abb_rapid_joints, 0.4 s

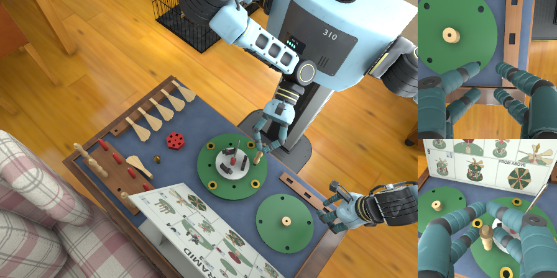R joints 115 -2 -113 129 -135 84 38, 379 76 183, 79 22 -58, 26 -97 -1, 0, tips 19 -8 130, 19 6 130, -19 14 131, -19 -17 131. L joints 96 91 -104 123 -84 74 -150, 378 324 114, 5 -24 -97, -100 0 -5, 17, tips 19 17 131, 19 -17 131, -19 -16 131, -19 16 131. Torso joints 682. Base. Camera 727 169 884, -34 -28 -90, -68 73 3
T_ROB_R: MoveAbsJ [114.6,-1.5,-112.9,129.3,-134.9,84.3,37.8], vmax, fine, tool0;
T_ROB_R: g_MoveTo 0.0;
T_ROB_R: Set_thumb [18.5,-7.7,130.1];
T_ROB_R: Set_index [18.6,5.6,130.2];
T_ROB_R: Set_middle [-18.6,13.8,130.9];
T_ROB_R: Set_ring [-18.6,-16.7,131.3];
T_ROB_L: MoveAbsJ [96.3,90.8,-104.3,122.6,-84.1,73.7,-150.2], vmax, fine, tool0;
T_ROB_L: g_MoveTo 17.5;
T_ROB_L: Set_thumb [18.6,17.0,130.8];
T_ROB_L: Set_index [18.6,-16.7,130.5];
T_ROB_L: Set_middle [-18.6,-16.1,130.7];
T_ROB_L: Set_ring [-18.6,16.1,130.8];
Set_torso [682.2];
Set_base [0.0,0.0,0.0];

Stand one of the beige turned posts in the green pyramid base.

T_ROB_R: MoveAbsJ [113.7,-2.4,-114.2,128.9,-136.2,84.4,38.8], vmax, fine, tool0;
T_ROB_R: Set_thumb [18.5,-5.9,129.4];
T_ROB_R: Set_index [18.6,2.5,128.6];
T_ROB_R: Set_middle [-18.6,8.8,129.1];
T_ROB_R: Set_ring [-18.6,-11.3,129.8];
T_ROB_L: g_MoveTo 17.1;
T_ROB_L: Set_index [18.6,-16.6,130.6];
T_ROB_L: Set_middle [-18.6,-16.2,130.5];
T_ROB_L: Set_ring [-18.6,16.5,130.6];
Set_base [0.0,-0.1,0.0];
